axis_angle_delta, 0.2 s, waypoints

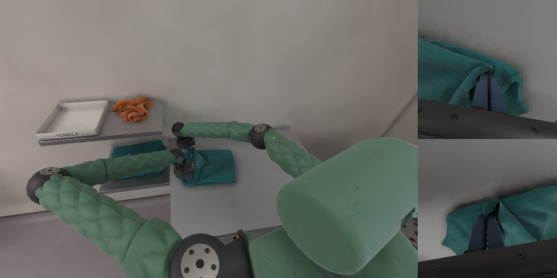R 868 261 38, 0 -29 -96, 0 -96 29, 4. L 651 269 37, 0 -34 -94, 0 94 -34, 2. Base. Camera -29 252 966, 73 -9 -67, -11 -99 2

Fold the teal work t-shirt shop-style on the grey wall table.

right position: 0.0 0.1 -0.2; rotation: -0.99 -0.14 0.01 0.5; gripper: 0.1
left position: -0.1 0.1 -0.2; gripper: 0.1
base: 0.0 0.0 0.0
